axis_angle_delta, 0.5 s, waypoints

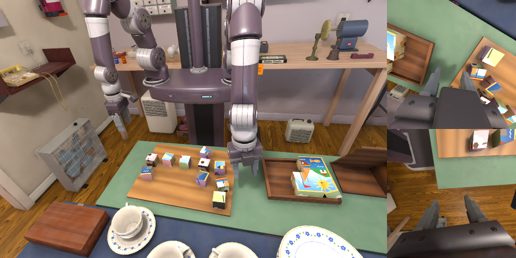R 288 -272 901, 0 0 -100, 99 10 0, 60. L 449 236 849, 0 8 -100, 26 -96 -8, 49. Base. Camera 894 201 1357, -78 -22 -59, -20 98 -9

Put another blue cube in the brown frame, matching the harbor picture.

right position: 0.0 0.0 0.0
left position: 1.6 -7.2 -1.3; rotation: -0.67 -0.07 0.74 6.3
base: 0.0 0.0 0.0
